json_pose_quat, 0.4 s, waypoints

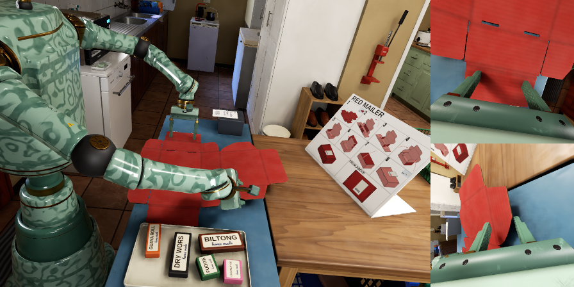R 683 -151 37, 48 62 -62, 15 -75 -65, 50. L 477 225 17, 0 -25 -97, -100 1 0, 88. Base. Camera 522 -878 628, 8 86 -50, 99 -2 12
{"right": {"position": [0.683, -0.151, 0.037], "rotation": [0.353, -0.899, 0.020, -0.259], "gripper": 0.050}, "left": {"position": [0.477, 0.225, 0.017], "rotation": [0.090, 0.697, -0.706, 0.089], "gripper": 0.088}, "base": [0.000, 0.000, 0.000]}

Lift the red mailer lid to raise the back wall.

{"right": {"position": [0.681, -0.144, 0.057], "rotation": [0.355, -0.888, 0.004, -0.294], "gripper": 0.009}, "left": {"position": [0.476, 0.225, 0.011], "rotation": [0.093, 0.698, -0.705, 0.087], "gripper": 0.089}}
